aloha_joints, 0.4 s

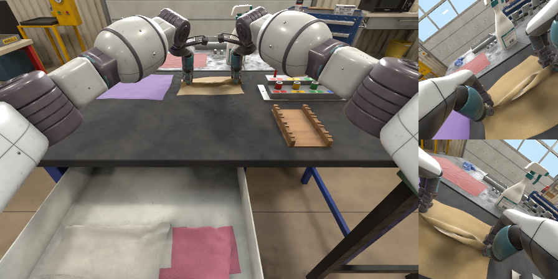R joints 124 17 -79 47 62 -64 34, 1085 -114 893, 1 1 -100, 100 -1 1, 0, tips 21 46 155, 30 65 156, 6 65 156. L joints 120 17 -71 51 54 -67 35, 1076 90 893, 3 0 -100, -100 0 -3, 0, tips 22 -48 154, 29 -67 156, 6 -66 155. Torso joints 277. Base. Head 0 40. Camera 264 0 1235, 77 0 -64, 0 -100 0
[2.101, 0.293, -1.242, 0.897, 0.937, -1.169, 0.607, 0.00, 0.022, -0.048, 0.154, 0.029, -0.067, 0.156, 0.006, -0.066, 0.155, 2.163, 0.303, -1.370, 0.829, 1.077, -1.117, 0.586, 0.00, 0.021, 0.046, 0.155, 0.030, 0.065, 0.156, 0.006, 0.065, 0.156, 0.277, 0.000, 0.000, 0.000, 0.000, 0.699]

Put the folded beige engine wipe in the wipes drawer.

[2.126, 0.281, -1.243, 0.873, 0.959, -1.189, 0.589, 0.00, 0.022, -0.060, 0.150, 0.029, -0.059, 0.153, 0.006, -0.063, 0.153, 2.179, 0.298, -1.359, 0.822, 1.081, -1.136, 0.576, 0.00, 0.022, 0.060, 0.151, 0.029, 0.056, 0.152, 0.006, 0.059, 0.153, 0.276, 0.000, 0.000, 0.000, -0.002, 0.699]
